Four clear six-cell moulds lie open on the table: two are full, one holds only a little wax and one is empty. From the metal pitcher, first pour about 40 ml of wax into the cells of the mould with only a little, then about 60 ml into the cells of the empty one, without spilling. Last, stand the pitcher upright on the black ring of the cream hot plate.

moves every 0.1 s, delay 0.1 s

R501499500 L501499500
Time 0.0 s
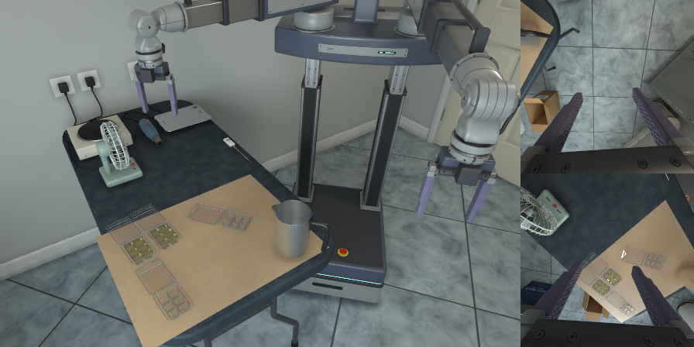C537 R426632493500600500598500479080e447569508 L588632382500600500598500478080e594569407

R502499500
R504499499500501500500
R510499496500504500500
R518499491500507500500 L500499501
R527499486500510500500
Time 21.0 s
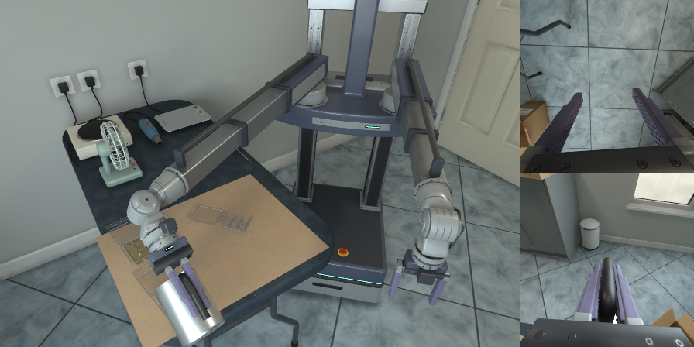C537 R470667353554546430421500439016e449638419 L588700382500600500598500478080e594638407

R499497503
R499497503
R499497503
R498497503500500500500
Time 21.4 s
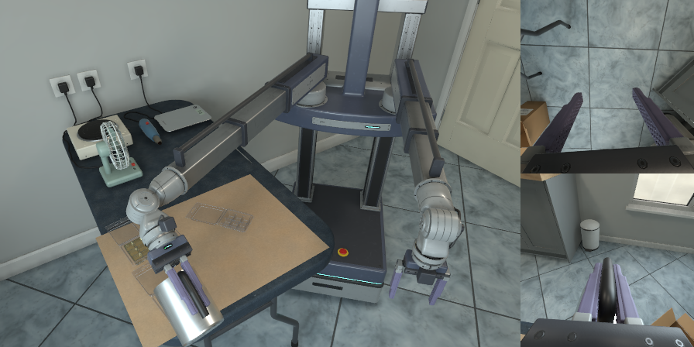C537 R470666354554545429421500439016e448638420 L588700382500600500598500478080e594638407

R498497503
R498498504
R498498504
R498497505
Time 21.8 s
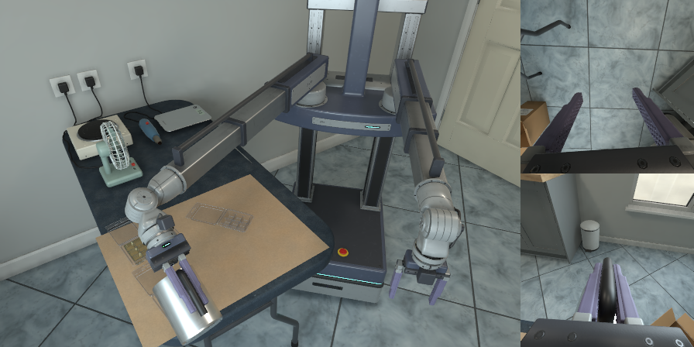C537 R469666355555545429421500439016e448638421 L588700382500600500598500478080e594638407

R498497505
R498500504
R499502503502500502500
R500506502504500503500
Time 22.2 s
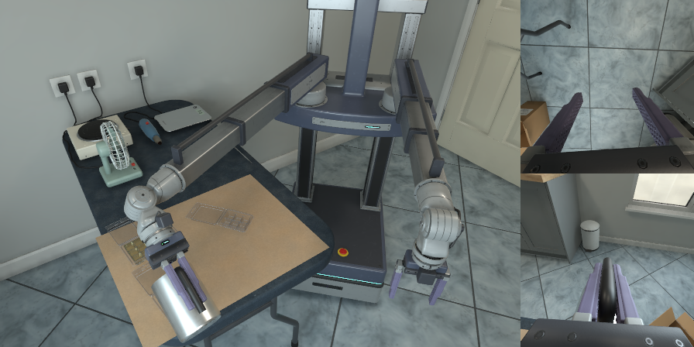C537 R468666357555545429421500439016e447638423 L588700382500600500598500478080e594638407

R501509501505500504500
R502511500506500505500
R502511499506500505500
R502509499505500505500
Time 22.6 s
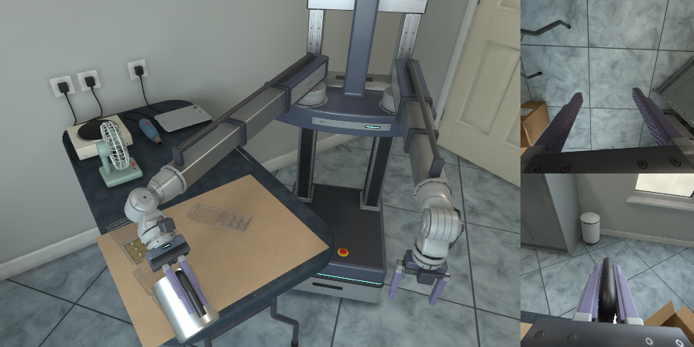C537 R468670357552551432421500439016e448638421 L588700382500600500598500478080e594638407

R502507500504500504500
R502504501503500503500
R501502501
R500500500502500501500
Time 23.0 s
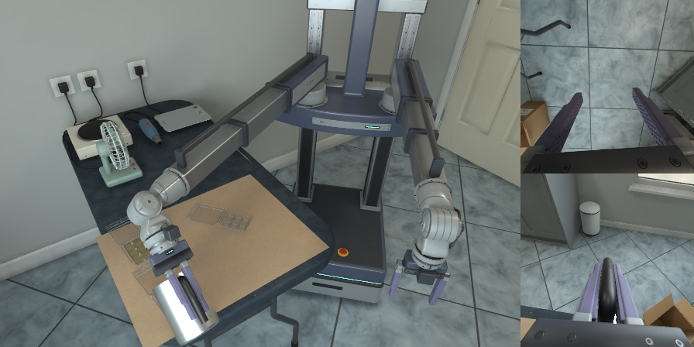C537 R468674356550557435421500439016e450638419 L588700382500600500598500478080e594638407

hold
hold
R501498502
hold
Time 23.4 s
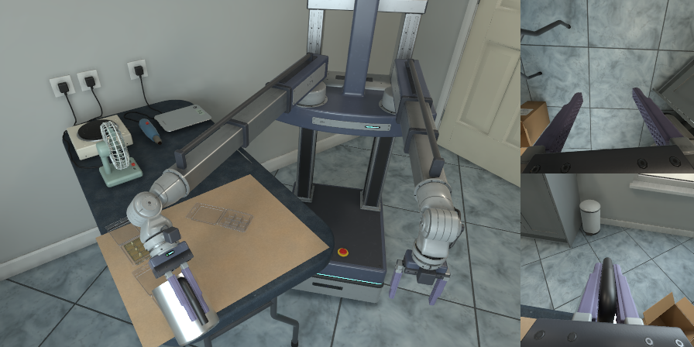C537 R468674356550558436421500439016e450638418 L588700382500600500598500478080e594638407

hold
hold
hold
hold
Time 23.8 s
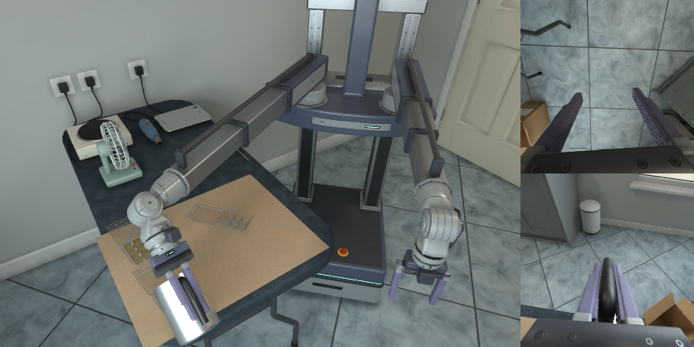C537 R468674356550558436421500439016e450638418 L588700382500600500598500478080e594638407

hold
hold
hold
hold
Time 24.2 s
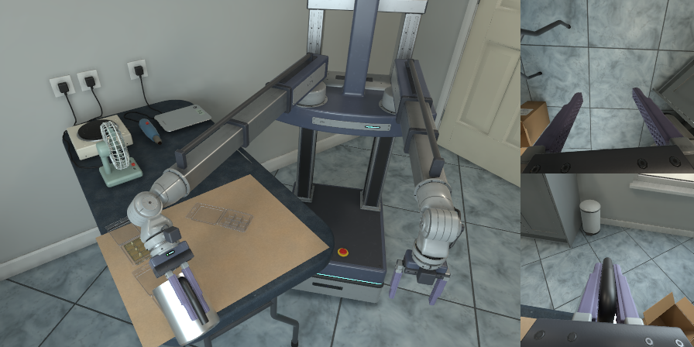C537 R468674356550558436421500439016e450638418 L588700382500600500598500478080e594638407

R501498503
R503498506
R506498511500499501500
R510498517
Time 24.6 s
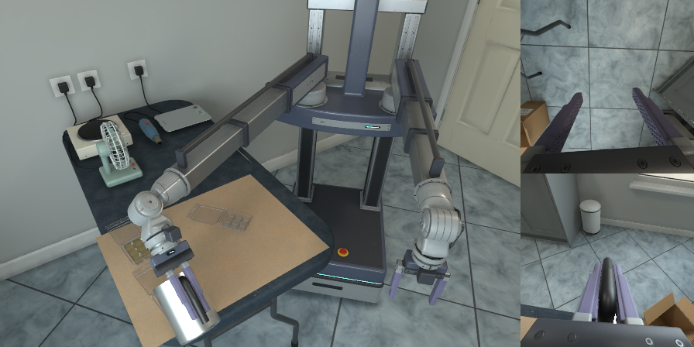C537 R469674357550558436421500439016e450638419 L588700382500600500598500478080e594638407

R514498523
R518498529501499500500
R521498534
R523498538501498501500
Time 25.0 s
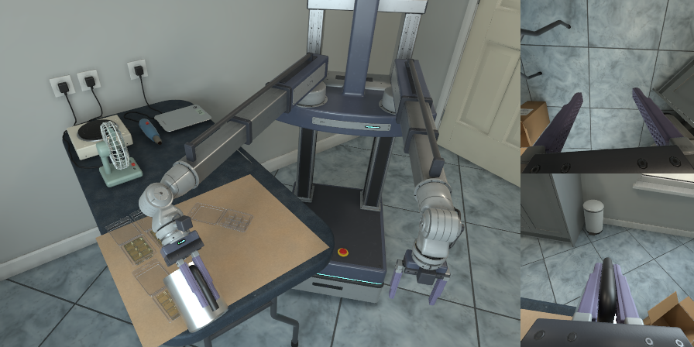C537 R474674365550558436421500438016e455638427 L588700382500600500598500478080e594638407

R525498541
R526498542501498501500
R525498542
R525499541501498501500
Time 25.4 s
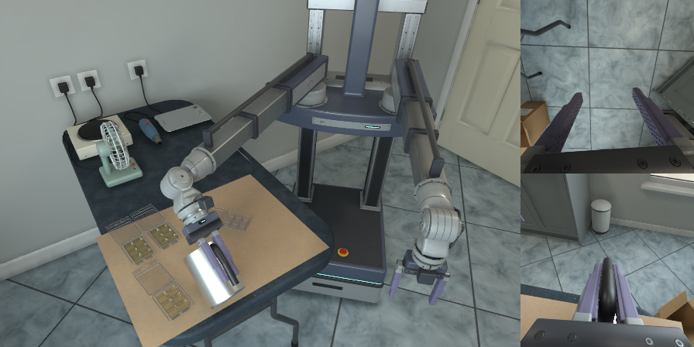C537 R484674381552558437423500437016e464638442 L588700382500600500598500478080e594638407

R525499541
R525498542501498500500
R524498542
R524498541500498501500
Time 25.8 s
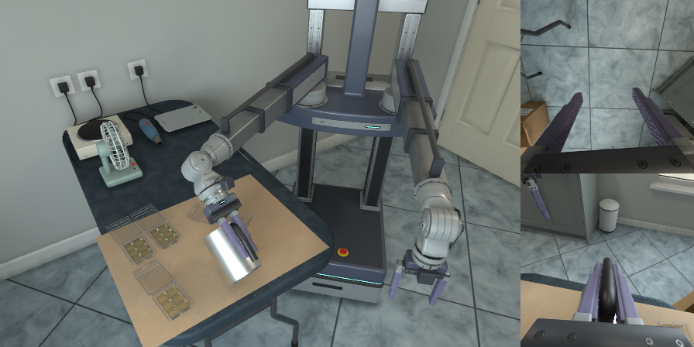C537 R494674397553558438424500435016e474638458 L588700382500600500598500478080e594638407

R525499541500498501500
R524499539
R522499537501499500500
R519499532501498500500
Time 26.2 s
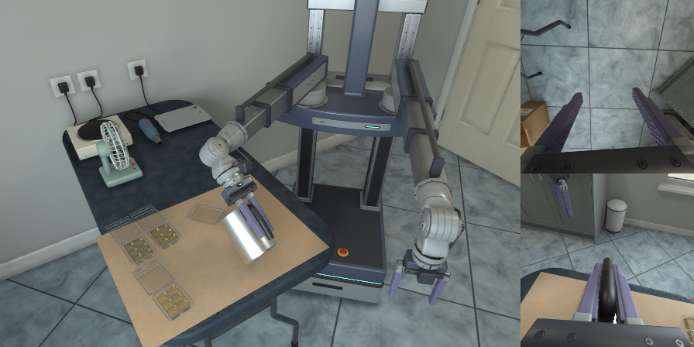C537 R504674413554558439425500434016e483638473 L588700382500600500598500478080e594638407

R516499527
R511499520
R508499514
R504499508
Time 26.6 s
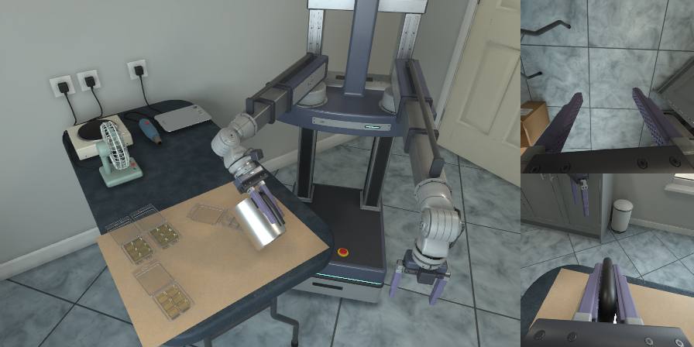C537 R511674424555558440426500432016e489638484 L588700382500600500598500478080e594638407

R502499504
hold
hold
hold
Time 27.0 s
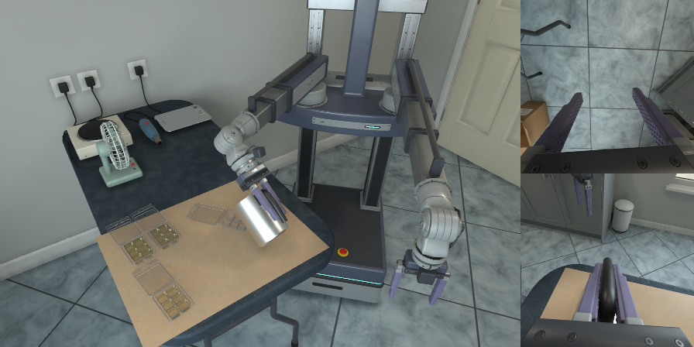C537 R512674426556558440426501432016e490638486 L588700382500600500598500478080e594638407

hold
hold
hold
hold
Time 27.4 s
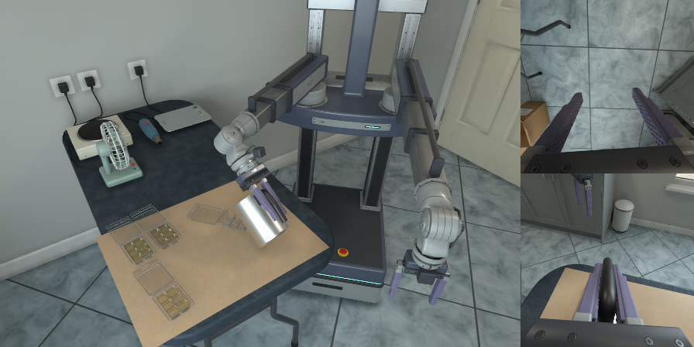C537 R512674426556558440426501432016e490638486 L588700382500600500598500478080e594638407

hold
hold
R500497501499500500500
R500495502
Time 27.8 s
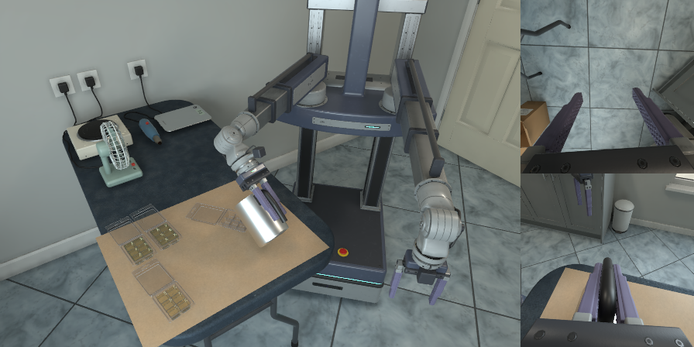C537 R512674426556558440426501432016e490638486 L588700382500600500598500478080e594638407

R499492503498500498500
R499490503497500497500
R498489503496500497500
R499489502496500497500
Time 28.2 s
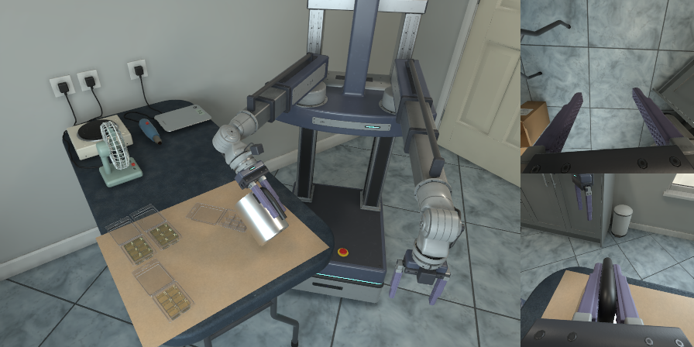C537 R511671427557554438426500432016e488638487 L588700382500600500598500478080e594638407

R499489502497500497500
R499489502497500497500
R499490502497500497500
R499491501497500498500
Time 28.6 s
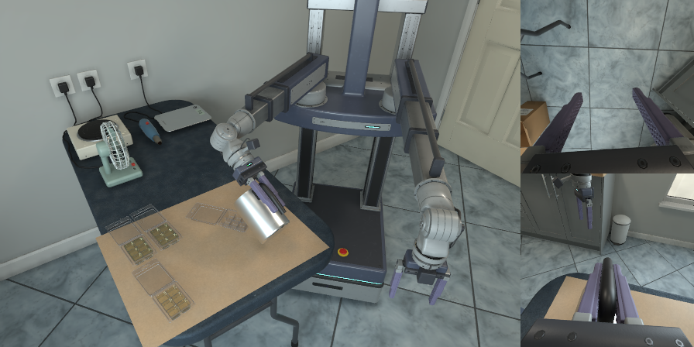C537 R511667427560547435426500432016e487638489 L588700382500600500598500478080e594638407

R500494501
R500496500499500499500
hold
R500498501
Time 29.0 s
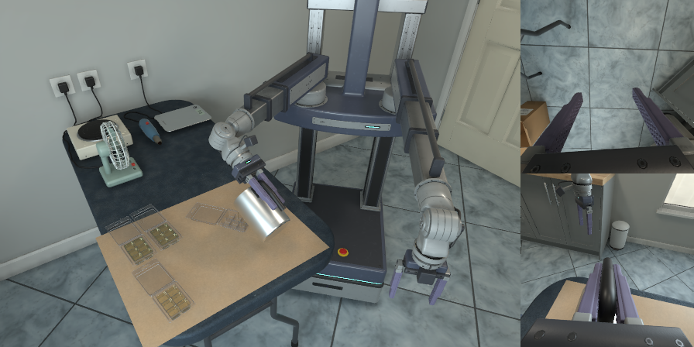C537 R511665427561543434426500432016e486638490 L588700382500600500598500478080e594638407

R500498501
R499498501
R498498501
R498498502500500500500
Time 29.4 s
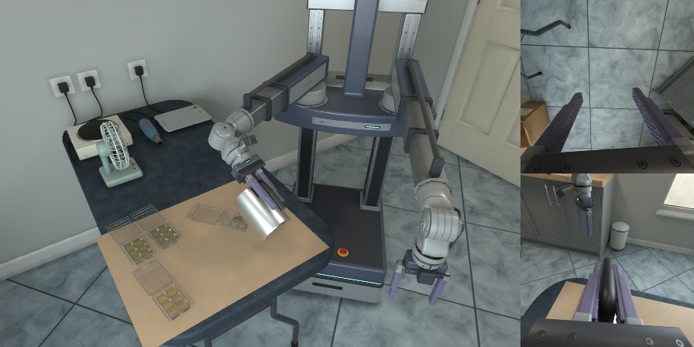C537 R510665427561543433426500432016e486638490 L588700382500600500598500478080e594638407

hold
R499498502
R499498502
R498498502
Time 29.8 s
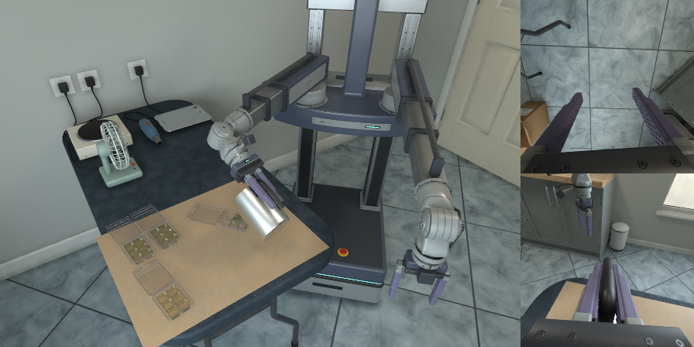C537 R510664427561542433426500432016e485638490 L588700382500600500598500478080e594638407

R498498502500500500500
hold
R499498501
R498498501
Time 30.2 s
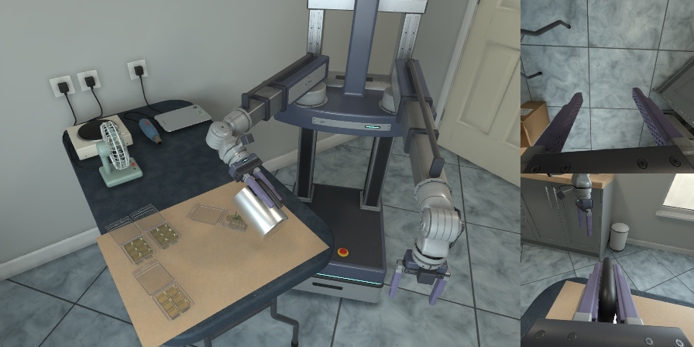C537 R509664428562542433426500432016e484638491 L588700382500600500598500478080e594638407

R498498502
R499498502500500500500
R499498502
R499498502
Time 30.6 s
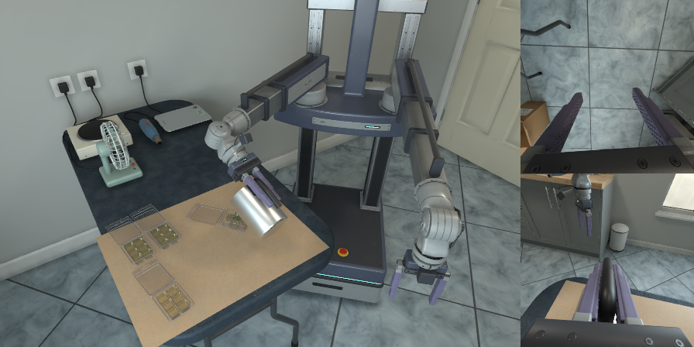C537 R508664428562541433426500432016e484638491 L588700382500600500598500478080e594638407

R498498502
R498498502500500500500
hold
R499498501
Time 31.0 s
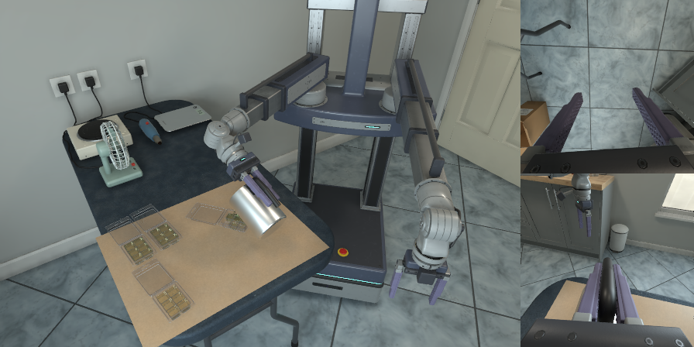C537 R507663429562541433426501432016e483638492 L588700382500600500598500478080e594638407

R499498502
R498498502499500500500
R498498502
R498498502
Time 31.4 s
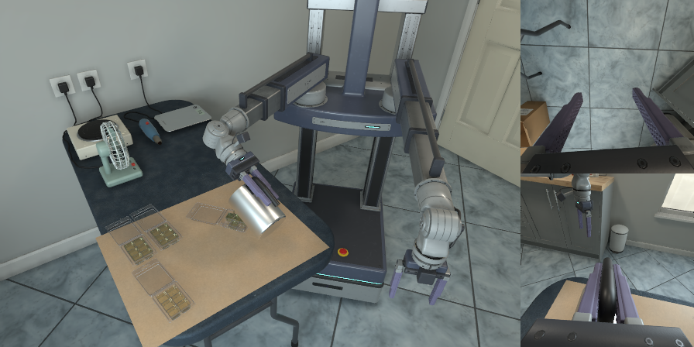C537 R507663429562540433426500432016e482638492 L588700382500600500598500478080e594638407

R499498502
R499498502
R499498502
R498498502500500500500
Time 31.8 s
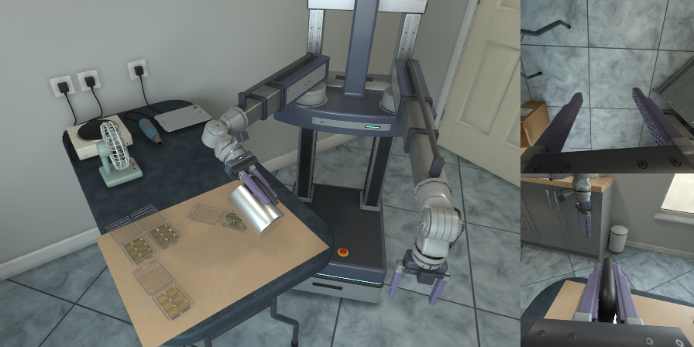C537 R506663429562540432426500432016e482638492 L588700382500600500598500478080e594638407

R498498502
R498498502
R498498502500500500500
R498498503
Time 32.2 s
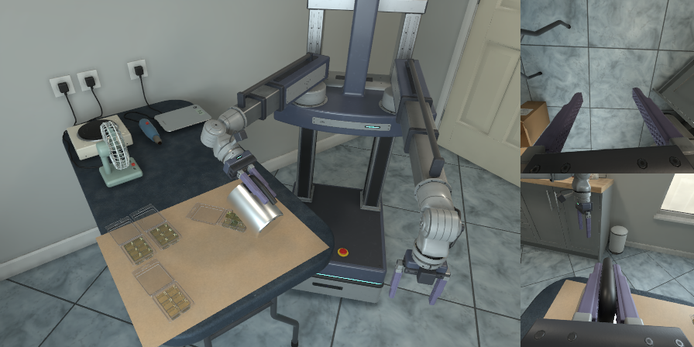C537 R505662430562539432426500432016e481638493 L588700382500600500598500478080e594638407

R498500502501500501500
R498503502502500502500
R500507501503500503500
R501510500504500505500
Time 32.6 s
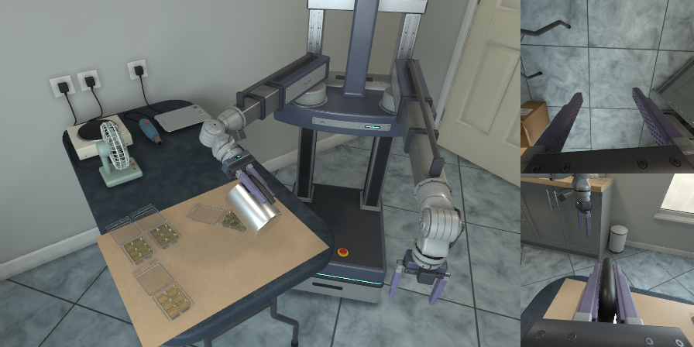C537 R504663431562540433426500432016e480638493 L588700382500600500598500478080e594638407

R502513499505500505500
R502513498506500505500
R502511499505500505500
R502508499504500504500
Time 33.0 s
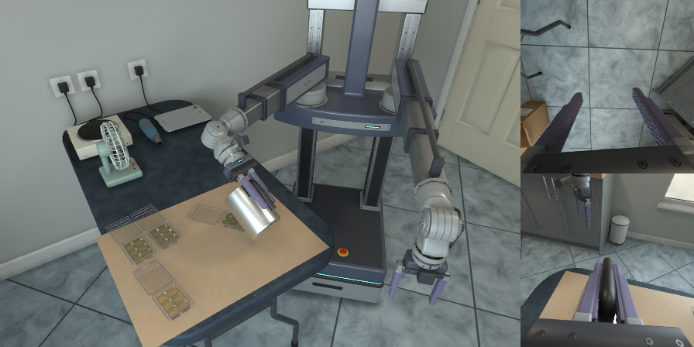C537 R505668430559548435426500432016e482638491 L588700382500600500598500478080e594638407

R501505500503500503500
R501503500
hold
hold
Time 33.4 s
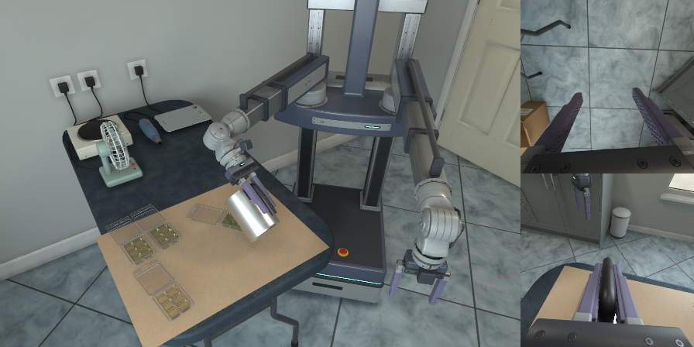C537 R505671429558553437426500432016e483638490 L588700382500600500598500478080e594638407

hold
hold
hold
hold
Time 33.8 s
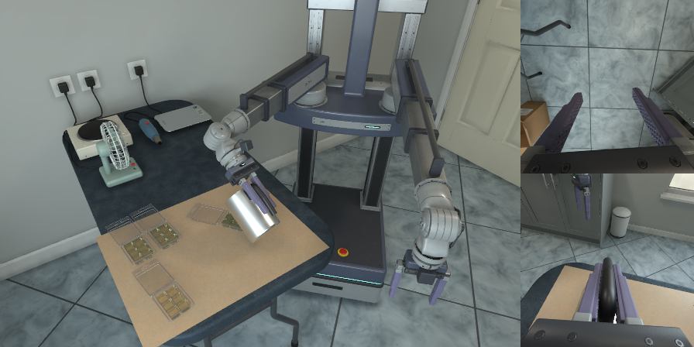C537 R505671429557553437426500432016e483638490 L588700382500600500598500478080e594638407

hold
hold
hold
hold
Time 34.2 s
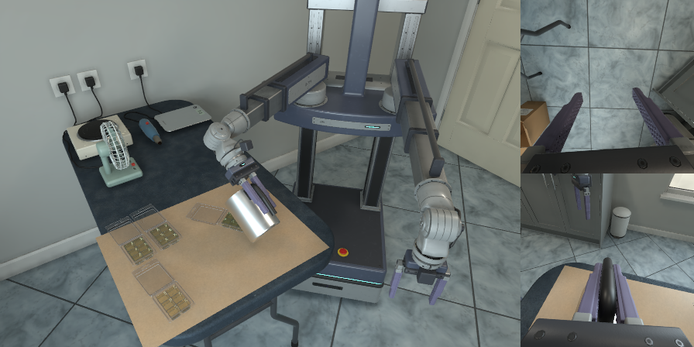C537 R505671429557553437426500432016e483638490 L588700382500600500598500478080e594638407

hold
hold
hold
hold
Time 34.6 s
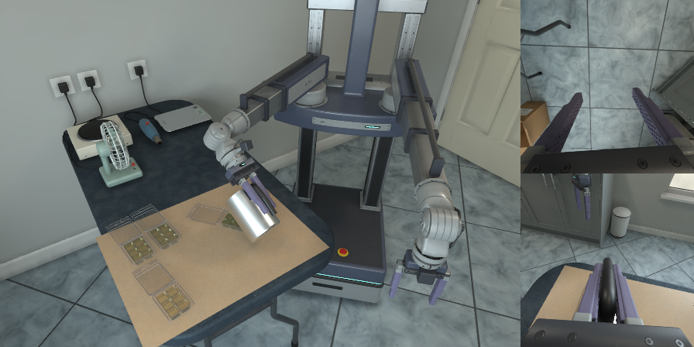C537 R505671429557553437426500432016e483638490 L588700382500600500598500478080e594638407

hold
hold
hold
hold
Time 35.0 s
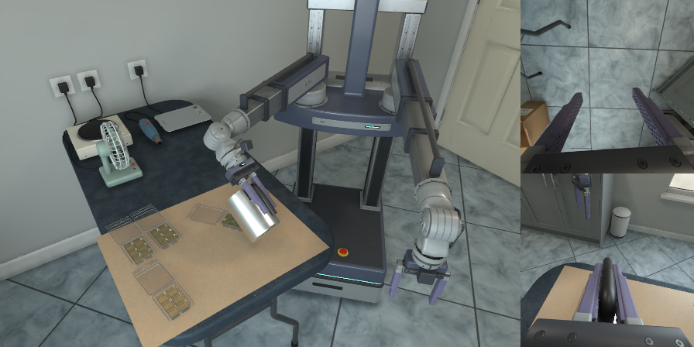C537 R505671429557553437426500432016e483638490 L588700382500600500598500478080e594638407

hold
hold
hold
hold
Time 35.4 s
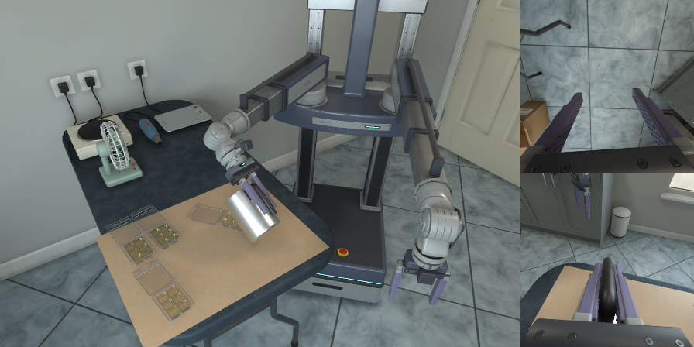C537 R505671429557553437426500432016e483638490 L588700382500600500598500478080e594638407

hold
R500496501e500497499 L501496501e500497500
R500489501e500490499 L501488501e500490500
R500480501e499482500 L501479500e500482500
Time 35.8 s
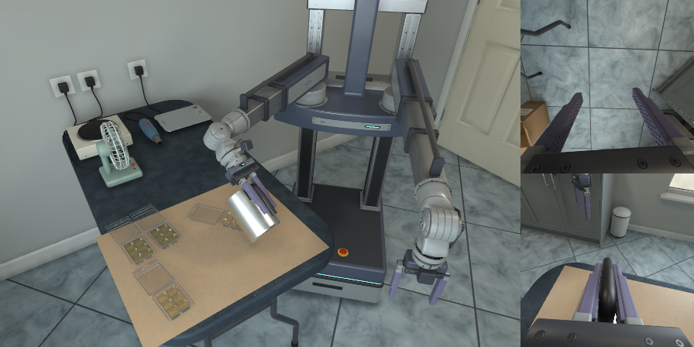C537 R505670429558553437426500432016e483637490 L588700382500600500598500478080e594637407

R500472501e499477500 L500472500e500477500
R501469501e498476501 L500468501e500476500
R501469501501500501500e499476501 L500468501e500476500
R500472501e499476500 L500469501e500476500
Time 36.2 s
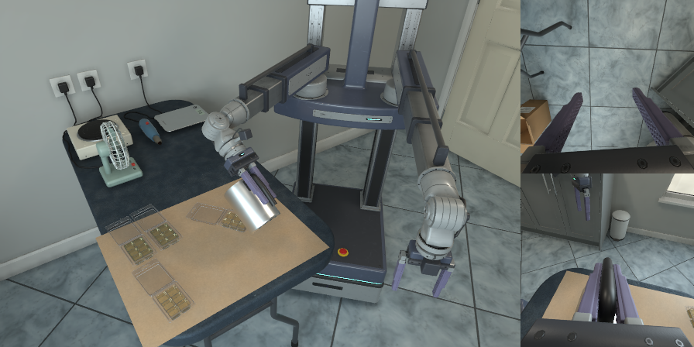C537 R505661429558552437426500432016e483629490 L588691382500600500598500478080e594629407

R500476501e500476499 L500472500e500476500
R500482501e501480498 L501478500e500480500
hold
L501497501
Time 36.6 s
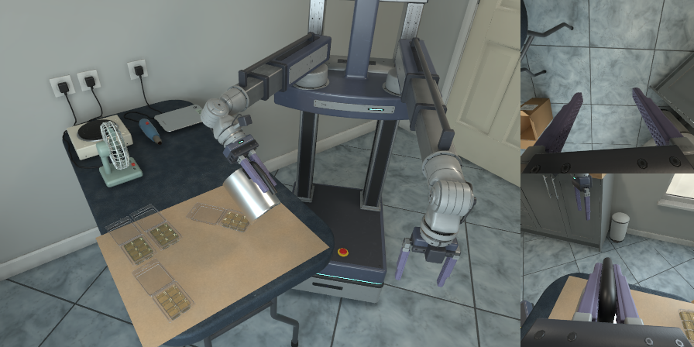C537 R505652429558553437426500432016e483619490 L588682382500600500598500478080e594619407

hold
hold
hold
R500500502
